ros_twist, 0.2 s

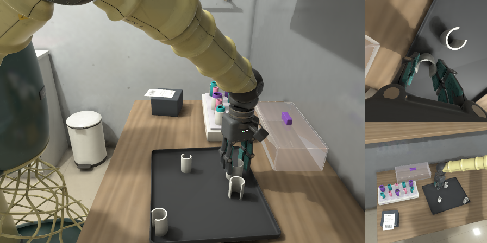R 744 -277 53, -1 0 -100, -99 -16 1, 42. Base. Camera 488 -894 526, 15 87 -47, 99 -17 0

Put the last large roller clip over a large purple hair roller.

twist: {linear: {x: 0.002, y: 0.000, z: 0.088}, angular: {x: 0.00, y: 0.00, z: 0.00}}
gripper: {position: 0.031}
cmd_vel: {linear: {x: 0.000, y: 0.000}, angular: {z: 0.00}}
